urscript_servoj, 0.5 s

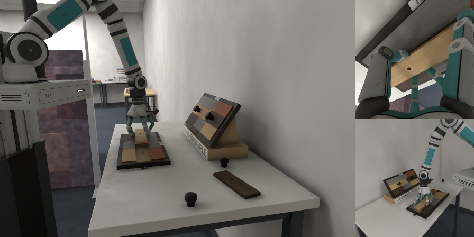R joints -53 41 119 1 20 -149, 324 352 50, 0 0 -100, -93 -36 0, 60, tips 0 -37 146, 109 -36 133, 23 31 146, -22 31 146, -106 -34 135. Torso joints 812. Base. Camera 723 -730 364, -18 96 -21, 98 18 -2
servoj([-0.9235, 0.7192, 2.0727, 0.0122, 0.3474, -2.6002])
rq_move(159)
set_thumb([0.000, -0.037, 0.146])
set_index([0.109, -0.036, 0.133])
set_middle([0.023, 0.031, 0.146])
set_ring([-0.022, 0.031, 0.146])
set_little([-0.106, -0.034, 0.135])
set_torso([0.812])
set_base([0.000, 0.000, 0.0000])

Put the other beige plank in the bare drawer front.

servoj([-0.9245, 0.7500, 2.0607, 0.0124, 0.3281, -2.5994])
rq_move(164)
set_thumb([0.000, -0.034, 0.146])
set_index([0.110, -0.036, 0.132])
set_middle([0.022, 0.030, 0.146])
set_ring([-0.021, 0.029, 0.146])
set_base([0.000, 0.000, 0.0001])
